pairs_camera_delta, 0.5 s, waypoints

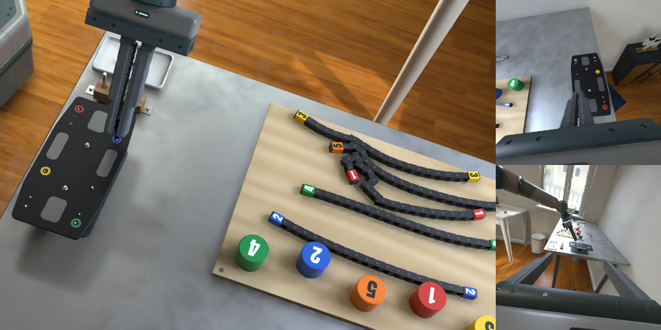R -569 -330 796, 80 58 18, -35 68 -65, 128. L -167 -53 905, -30 88 36, -95 -31 -2, 5. Camera 839, 19 -52 -83

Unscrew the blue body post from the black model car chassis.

R: position x=+0 y=+1 z=+0 | L: position x=+0 y=-1 z=+0 rotation rx=+5.2 ry=-13.7 rz=-21.7 grip=-5
